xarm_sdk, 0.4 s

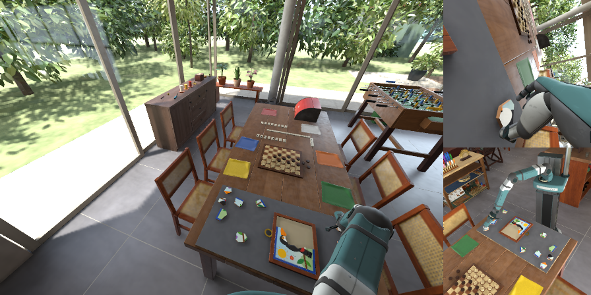R 582 -463 800, -6 -46 -89, 98 -17 2, 44, tips 15 6 125, 15 87 126, 6 43 74. Base. Camera 26 182 1744, 79 9 -61, 11 -99 0
arm.set_servo_cartesian([582.0, -463.4, 800.2, 178.8, 27.4, 79.5])
arm.set_gripper_position(386)
arm.move_thumb(15.0, 6.4, 124.6)
arm.move_index(15.0, 86.9, 125.8)
arm.move_middle(6.4, 43.1, 73.8)
base.move(0.0, 0.0, 0.0)

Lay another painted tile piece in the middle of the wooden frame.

arm.set_servo_cartesian([581.4, -463.5, 786.7, 178.6, 27.5, 79.4])
arm.set_gripper_position(324)
arm.move_thumb(15.1, 10.9, 124.6)
arm.move_index(15.0, 81.8, 125.8)
arm.move_middle(6.4, 43.1, 73.7)
base.move(0.1, 0.0, 0.0)
